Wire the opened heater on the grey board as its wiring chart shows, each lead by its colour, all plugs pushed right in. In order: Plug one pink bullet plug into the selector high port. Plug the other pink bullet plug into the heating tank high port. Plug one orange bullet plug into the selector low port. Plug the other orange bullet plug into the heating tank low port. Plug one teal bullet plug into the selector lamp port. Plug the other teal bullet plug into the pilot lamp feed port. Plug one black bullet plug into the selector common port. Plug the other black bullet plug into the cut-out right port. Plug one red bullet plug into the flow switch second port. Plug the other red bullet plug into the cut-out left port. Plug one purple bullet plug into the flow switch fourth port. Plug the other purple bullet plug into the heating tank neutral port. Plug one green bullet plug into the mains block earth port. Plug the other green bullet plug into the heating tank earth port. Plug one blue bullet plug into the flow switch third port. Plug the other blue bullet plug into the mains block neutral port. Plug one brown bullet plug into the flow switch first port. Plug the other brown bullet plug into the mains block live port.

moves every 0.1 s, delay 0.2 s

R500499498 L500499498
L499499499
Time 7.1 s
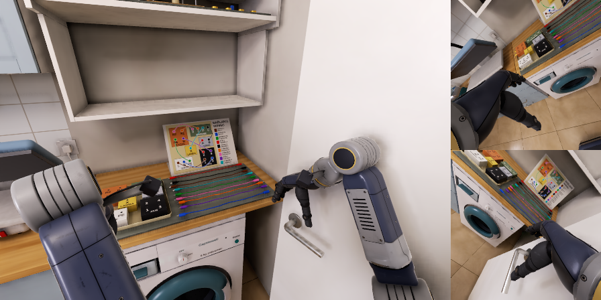C523 R545595361500600500450500586096t515488623i521606624m504606625r487607622l472604602e586607308 L441588325500600500550500413096t515512623i521394624m504394625r487393622l472396602e495589265 E470523

L497497500502500500500
L494495501503499500500e494502504
R499499499 L491491503505499499500e490503507
L489488506507499499500e487503509
L486484507509498500500e482505511
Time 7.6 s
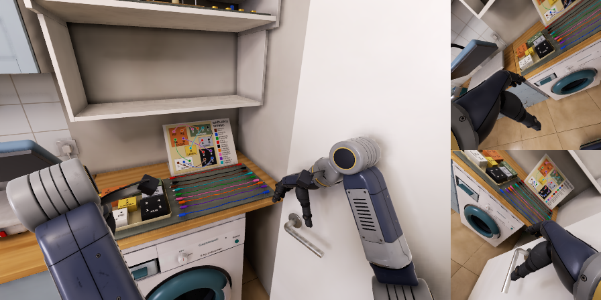C523 R545595361500600500450500586096t515488623i521606624m504606625r487607622l472604602e586607308 L441588325500600501550501414096t515512623i521394624m504394625r487393622l472396602e493589266 E470523

L483481508510499500500e480505512
L481478508511499500500e476505513
L479475508512499501500e471505514
L478474507513500502500e468508513
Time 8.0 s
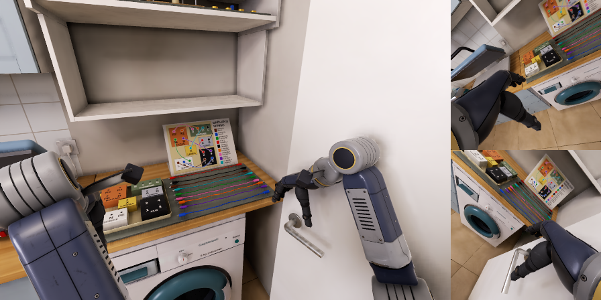C523 R545595361500600500450500586096t515488623i521606624m504606625r487607622l472604602e586607308 L435582329500599513552511415096t515512623i521394624m504394625r487393622l472396602e486591270 E470523

L478472506514501502500e464509512
L479472505514501502500e461509510
L480473503513502503500e457509508
L482473501512504505500e453509506
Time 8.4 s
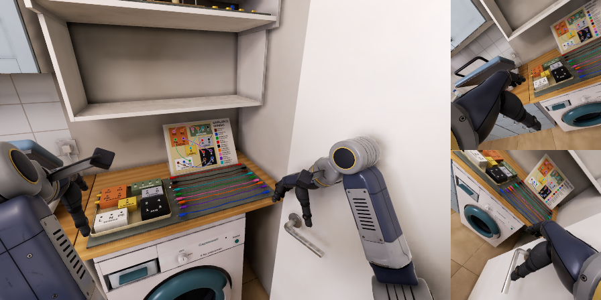C523 R545594361500600500450500586096t515488623i521606624m504606625r487607622l472604602e586607308 L426570334498595531552527419096t515512623i521394624m504394625r487393622l472396602e472594277 E470523

L484475500511505505500e450509503
L487479499509505505500e449507499
L491482497508505506500e448507494
L495485497506506507500e447506490
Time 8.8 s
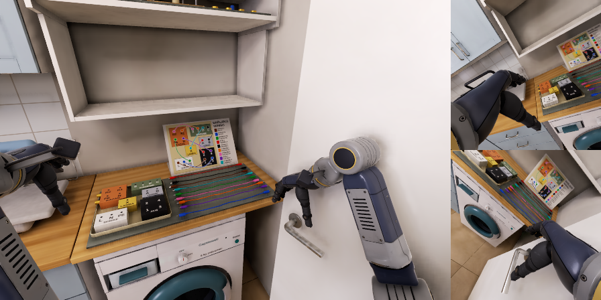C523 R546594361500600500450500586096t515488623i521606624m504606625r487607622l472604602e586607308 L417557337494586550545547424096t515512623i521394624m504394625r487393622l472396602e451597279 E470523

L499489498504505507500e448503487
L502494499503504507500e449501483
L503501500501504506500e452499480
L503509500498503505500e455497478
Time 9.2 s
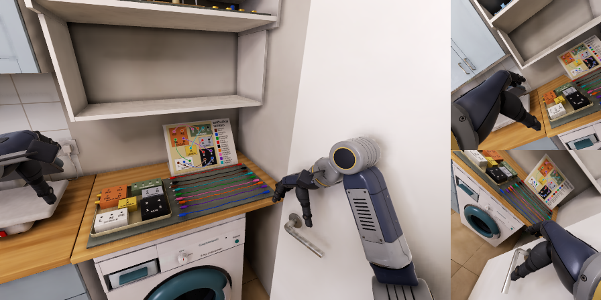C523 R546595361500600500450500586096t515488623i521606624m504606625r487607622l472604602e586607308 L414550337489581557535557426096t515512623i521394624m504394625r487393622l472396602e428600275 E470523

L503517500496502504500e459496477
L501525501494501503500e462495475
L497532500492500501500e464494472
L494539497490499499500e467495470
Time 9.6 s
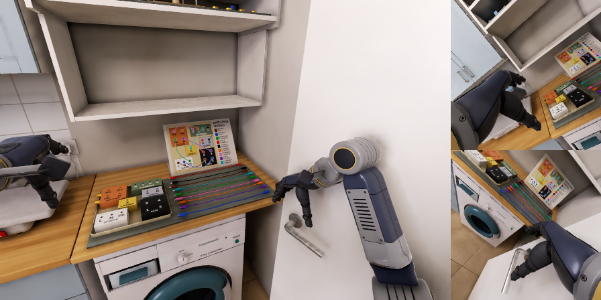C523 R546595361500600500450500586096t515488623i521606624m504606625r487607622l472604602e586607308 L416554338484581556525558423096t515512623i521394624m504394625r487393622l472396602e408598266 E470523

L491544494489499498500e471495470
L489547491488498497500e474495470
L487548488488497496500e477494470
L485548485488496495500e480494470
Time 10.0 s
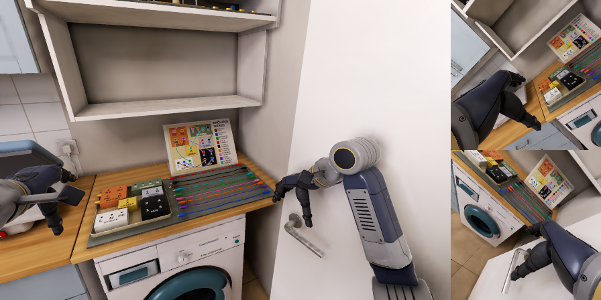C523 R546595361500600500450500586096t515488623i521606624m504606625r487607622l472604602e586608308 L413572337483589543526546415096t515512623i521394624m504394625r487393622l472396602e393596253 E470523

L485547482488495494500e483495471
L485545480488494494500e486495474
L486542479489494494500e489494477
L487537479490494494500e491495479
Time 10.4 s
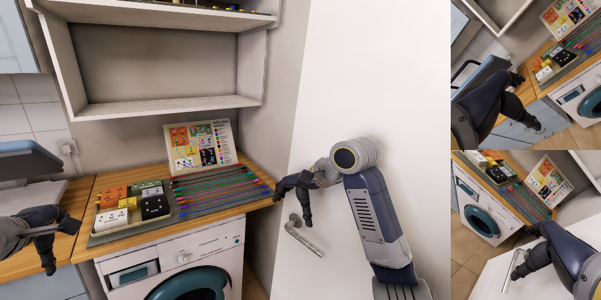C523 R546595361500600500450500586096t515488623i521606624m504606625r487607622l472604602e586608308 L407595330488596525534527410096t515512623i521394624m504394625r487393622l472396602e384594239 E470523

L489532479491494494500e493496481
L491527481492495495500e494497484
L493522484494496496500e496497488
L494517487495496497500e497497491
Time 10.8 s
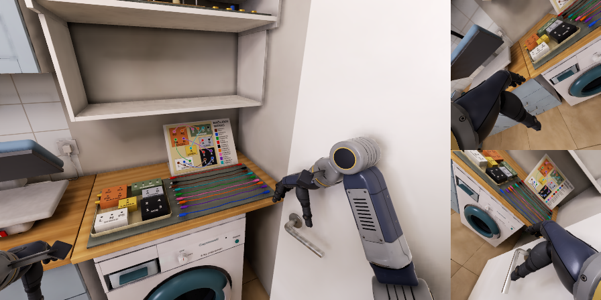C523 R546595361500600500450500586096t515488623i521606624m504606625r487607622l472604602e586608308 L402612321495600508545509411096t515512623i521394624m504394625r487393622l472396602e379592229 E470523

L496511490497497498500e498498493
L498505494
L500501497499500500500
L500500499
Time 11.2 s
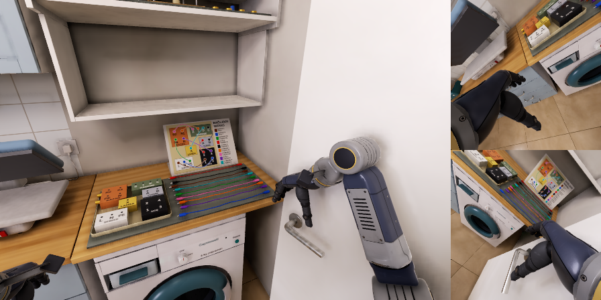C523 R546594362500600500450500586096t515488623i521606624m504606625r487607622l472604602e586607308 L400620315500600501550501413096t515512623i521394624m504394625r487393622l472396602e378591224 E470523

hold
hold
hold
hold
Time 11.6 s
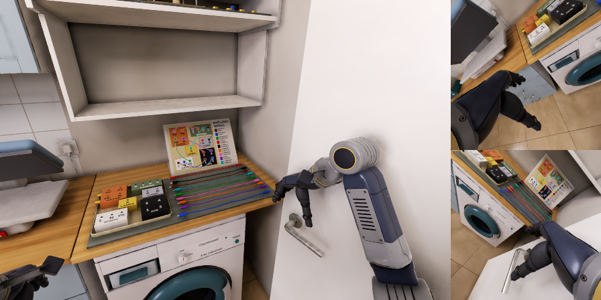C523 R546595361500600500450500586096t515488623i521606624m504606625r487607622l472604602e586608308 L399621315500600499550500414096t515512623i521394624m504394625r487393622l472396602e378591224 E470523

L500499498
L500499497
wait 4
R498498500501500500500
R496495502503499500500e495501505
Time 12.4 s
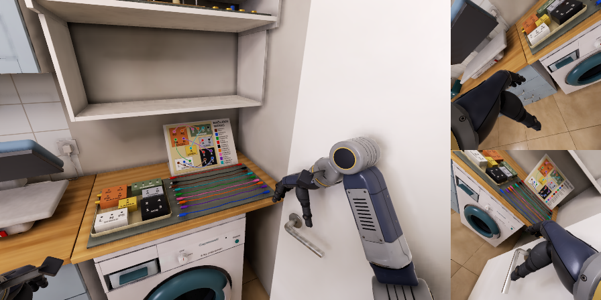C523 R546595361500600500450500586096t515488623i521606624m504606625r487607622l472604602e586607308 L399621314500600499550500414096t515512623i521394624m504394625r487393622l472396602e377591224 E470523

R493493504505498500500e491502507 L500499499
R490491507506497500500e487502510
R487488509507497500500e484501513
R484486510509497500500e481502514
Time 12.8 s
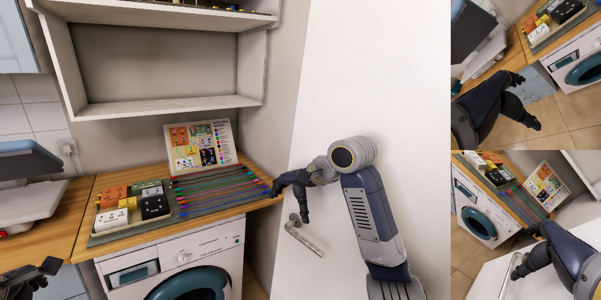C523 R543592364500600505448496585096t515488623i521606624m504606625r487607622l472604602e584608310 L399620314500600499550500414096t515512623i521394624m504394625r487393622l472396602e377591224 E470523

R482484511511496500500e478503514
R481482511511496501500e474503515
R479481511511496501500e470503516
R477480511512496502500e466504515
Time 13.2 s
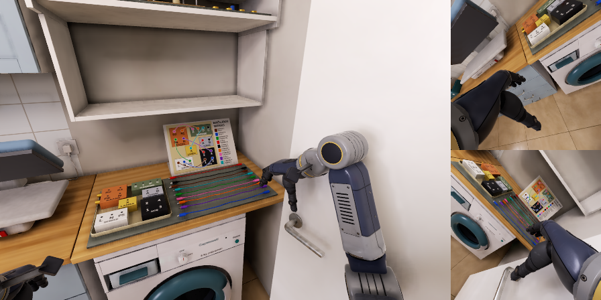C523 R537587369499599517444485581096t515488623i521606624m504606625r487607622l472604602e576609315 L399620314500600499550500414096t515512623i521394624m504394625r487393622l472396602e377591224 E470523

R476480511513496502500e462504513
R476480510512497502500e458504512
R477482508511497503500e456504509
R477484507511498503500e455504505
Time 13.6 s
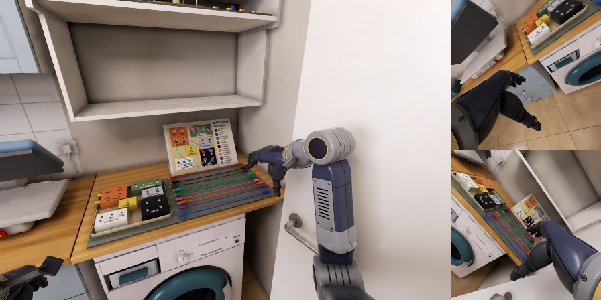C523 R526577376494593536439468573096t515488623i521606624m504606625r487607622l472604602e561610322 L400620314500600499550500414096t515512623i521394624m504394625r487393622l472396602e378591224 E470523

R477487507510499502500e453504502
R477491506508499502500e451504498
R478495504506499503500e450504494
R479500503505500502500e451504489
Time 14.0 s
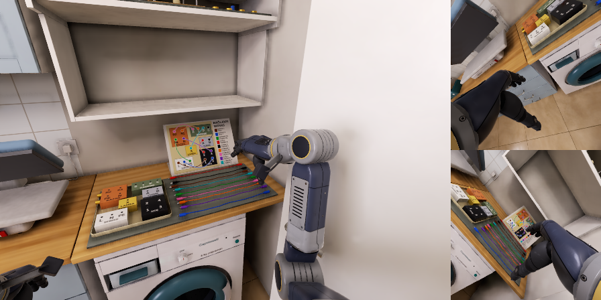C523 R515570380489586550439455565096t515488623i521606624m504606625r487607622l472604602e541612325 L400621314500600499550500414096t515512623i521394624m504394625r487393622l472396602e378591224 E470523

R479506502e452504485
R479512500499501501500e454503481
R477519498494503503500e456503478
R474526496490504504500e459503475
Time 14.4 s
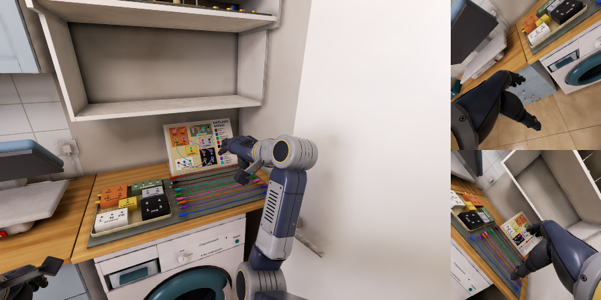C523 R505572382487583554440450562096t515488623i521606624m504606625r487607622l472604602e519613321 L400621314500600499550500414096t515512623i521394624m504394625r487393622l472396602e378591224 E470523

R473531494487504504500e462502472
R473533491486504502500e466501470
R474534487486504500500e470501469
R476535484487503499500e473501469
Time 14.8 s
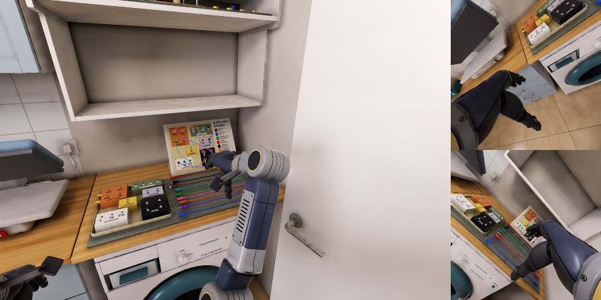C523 R493585380484590540447458573096t515488623i521606624m504606625r487607622l472604602e501614310 L400620314500600499550500414096t515512623i521394624m504394625r487393622l472396602e378591224 E470523

R477534483487503498500e477501470
R479533481488502497500e481501471
R482531480489501496500e484500472
R485529480490501496500e487500474
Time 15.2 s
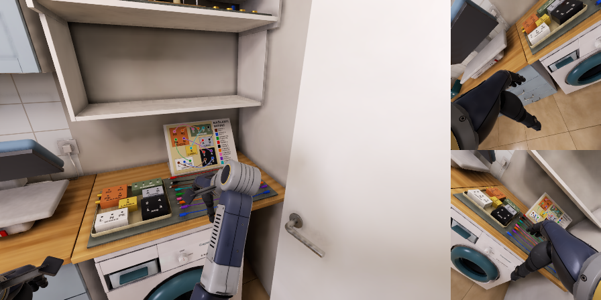C523 R482601372488597522450475583096t515488623i521606624m504606625r487607622l472604602e489615296 L400620314500600499550500414096t515512623i521394624m504394625r487393622l472396602e378591224 E470523

R487526481491501495500e490500476
R490522482493501495500e492500479
R492518484494500496500e494500482
R494515486495500497500e496500486
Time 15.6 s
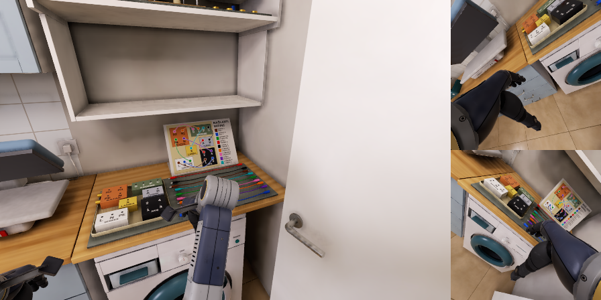C523 R476613364494599509450489586096t515488623i521606624m504606625r487607622l472604602e483615284 L400620314500600499550500414096t515512623i521394624m504394625r487393622l472396602e378591224 E470523

R497511489496500497500e497500490
R499508493e498499494
R499503496499500499500
hold
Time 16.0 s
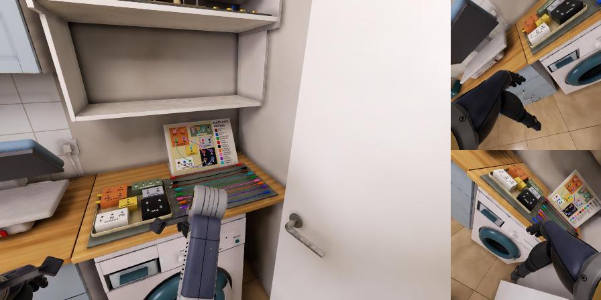C523 R473620358500600500450499587096t515488623i521606624m504606625r487607622l472604602e481615277 L400621314500600499550500414096t515512623i521394624m504394625r487393622l472396602e378591224 E470523

hold
R502500500
hold
Re502502503
